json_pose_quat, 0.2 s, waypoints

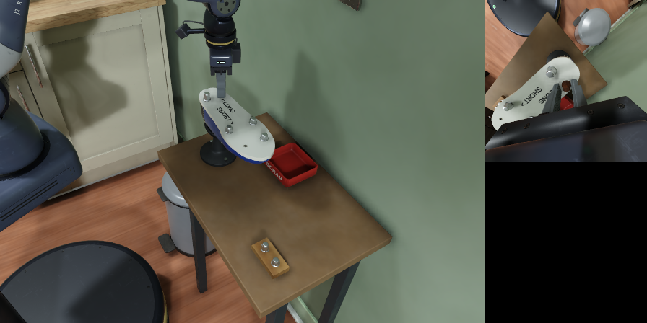R 478 -240 192, 0 0 -100, 76 65 0, 23. Camera -147 -753 752, 58 41 -71, 60 -80 3
{"arm": {"position": [0.478, -0.240, 0.192], "rotation": [0.001, 0.417, 0.909, 0.000], "gripper": 0.023}}

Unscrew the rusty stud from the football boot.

{"arm": {"position": [0.479, -0.240, 0.191], "rotation": [0.001, 0.614, 0.789, 0.000]}}
